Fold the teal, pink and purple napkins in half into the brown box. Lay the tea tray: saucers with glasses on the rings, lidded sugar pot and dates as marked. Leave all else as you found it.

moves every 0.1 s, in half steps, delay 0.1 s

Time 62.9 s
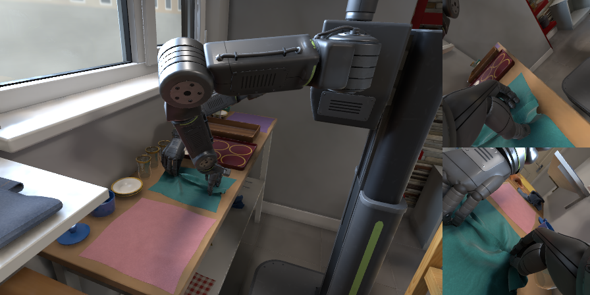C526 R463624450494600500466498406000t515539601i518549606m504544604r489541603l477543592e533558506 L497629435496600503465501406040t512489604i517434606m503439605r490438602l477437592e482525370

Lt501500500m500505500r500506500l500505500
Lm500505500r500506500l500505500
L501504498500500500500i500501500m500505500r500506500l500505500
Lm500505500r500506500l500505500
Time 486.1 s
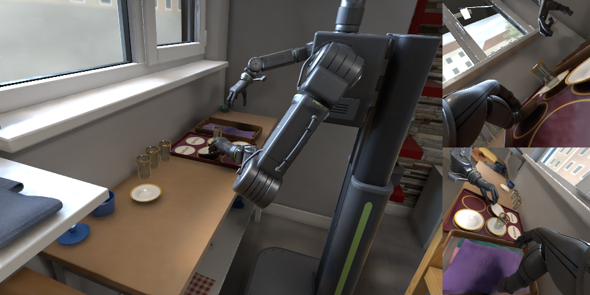C526 R521594560500600500418500443070t513498605i520580606m506581605r492534555l482533550e610530576 L497623490449570551549572451000t511467604i517456605m504455604r489454603l477457592e522590383

L502506497491500493500t500490496
L501506498492500491500
L501506498492500494500
L501506498493500492500i499506497
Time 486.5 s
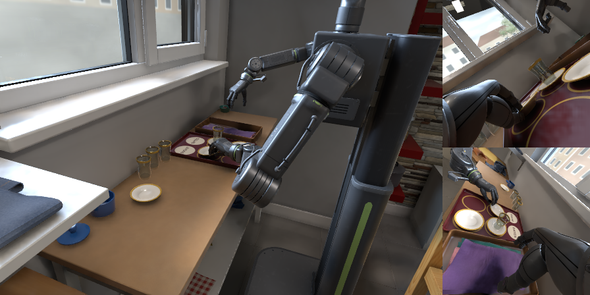C526 R521594560500600500418500443070t513498605i520580606m506581605r492534555l482533550e610530576 L498624490452574547552567447000t512468604i518456604m504455605r489454603l477457592e522589384

L501508498493500492500t500489496
L501508498493500492500
hold
L500504497495500496500
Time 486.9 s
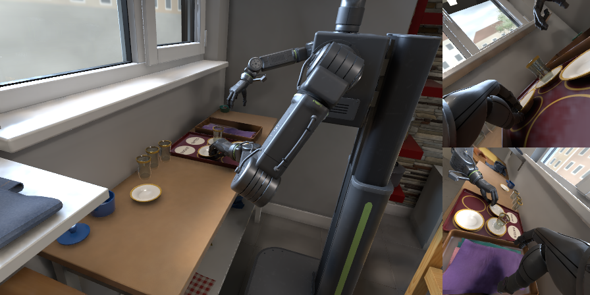C526 R521594560500600500418500443070t513498605i520580606m506581605r492534555l482533550e610530576 L498626490455578545555563445000t512468604i517456604m504455605r489455603l477457592e521589384

L500504497t501490497i500506498
hold
Lt501488496
hold
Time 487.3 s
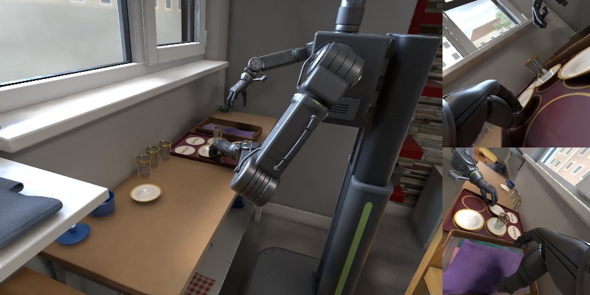C526 R521594560500600500418500443070t513498605i520580606m506581605r492534555l482533550e610530576 L498626490456579543555562444001t512469604i517456604m504455605r489455603l477457592e521589384

hold
Lt500494498i500503499r500501500
L498500499t500501500i500501500r500501500
L497500500501500498500i500499500m500499500r500499500l500499500
L497498500
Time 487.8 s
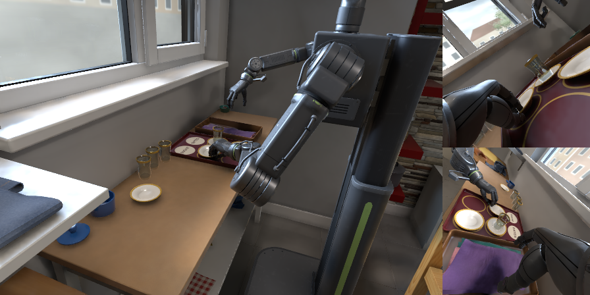C526 R521594560500600500418500443070t513498605i520580606m506581605r492534555l482533550e610530576 L498626490456579543555562444003t512471605i517456605m504455604r489455603l477457592e521589384

L496498502t500499500m500498500r500498500l500498500
L497496500m500499500r500499500l500499500
L499496502t500505499i500494500m500494500r500492500l500494500
L500494500t500502499i500496500m500497500r500494499
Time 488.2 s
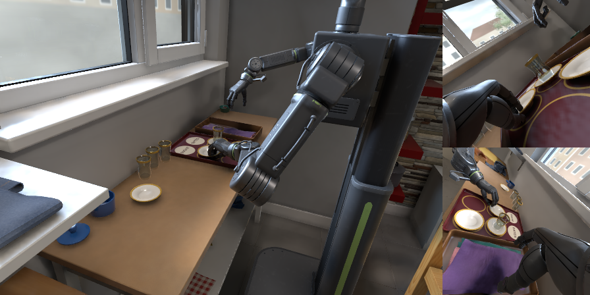C526 R521594561500600500418500443070t513498605i520580606m506581605r492534555l482533550e610530576 L497626490457579544556562444007t512472605i517453604m504452604r489451603l477455592e521589384

L501494498t500507499i500491500m500492500r501491499l500490500e492496501
L504494495t500502500i500496501m500497501r501497499
L506494492t500506500i500492501m500492501r500494500l499489500
L506494492t501502501i500496501m500496501r500498500l500494500
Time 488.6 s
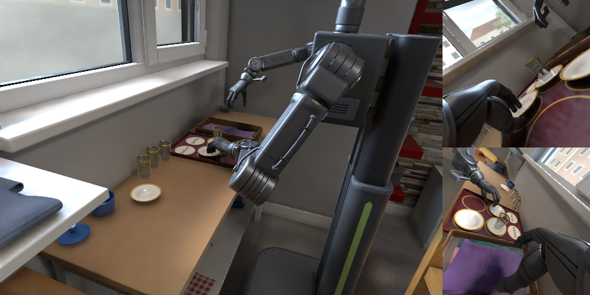C526 R521594561500600500418500443070t513498605i520580606m506581605r492534555l482533550e610530576 L497625490457579544556562444019t512477604i517445605m504445605r490443602l476444592e520589384

L506494492t501506500i500494500m500493500r500495500l501493500
L506494495i500496500l501496500
L504496495t500503500
hold
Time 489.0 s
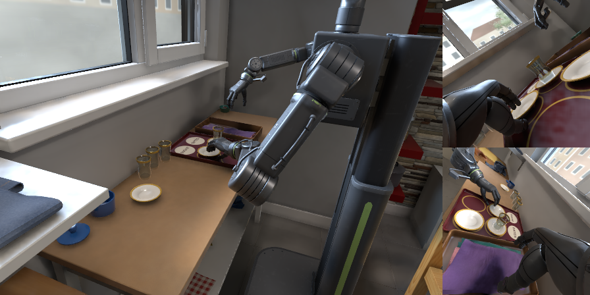C526 R521594560500600500418500443070t513498605i520580606m506581605r492534555l482533550e610530576 L498624490457579544556562444030t513482604i517440605m504439605r490439602l477437592e520588383

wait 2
L502496497
L502492497
L504482495
L505474494
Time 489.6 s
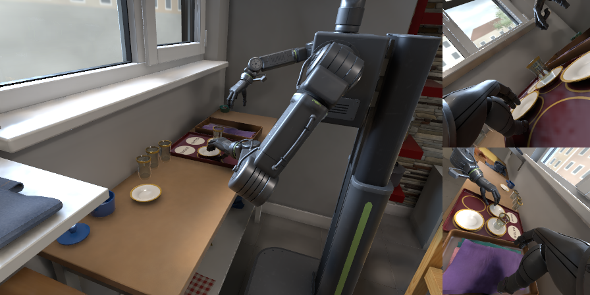C526 R521594561500600500418500443070t513498605i520580606m506581605r492534555l482533550e610530576 L498624489457579544556562444031t513483605i517439605m504438605r490438602l477437592e520588383

L501468486500498500500
L495468474500496500500
L484470455500494500500
L472474435500490500500e492474448
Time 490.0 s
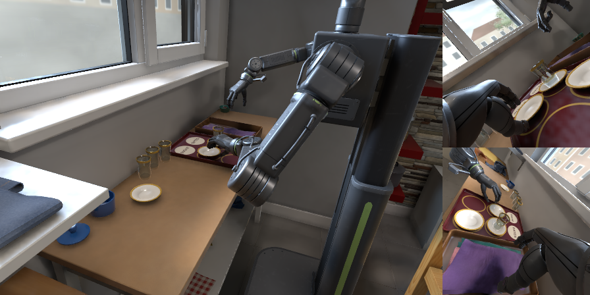C526 R521594561500600500418500443070t513498605i520580606m506581605r492534555l482533550e610530576 L498619486456579543556561445031t513483605i517439605m504438605r490438602l477437592e519587380

L461482414500486500500e494466432
L450486398500482500500e496458424
L444490390500482500500e500454419
L440492388502482501500e504450420
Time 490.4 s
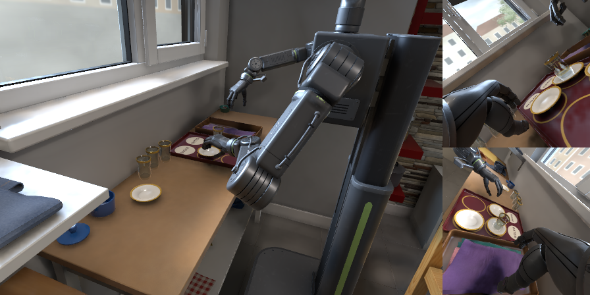C526 R521594560500600500418500443070t513498605i520580606m506581605r492534555l482533550e610530576 L492617475454579540560561449031t513483605i517439605m504438605r490438602l477437592e519581369

L438494388502482501500e505448422
L435498388500482500500
L431500390500484500500
L431502390500486500500
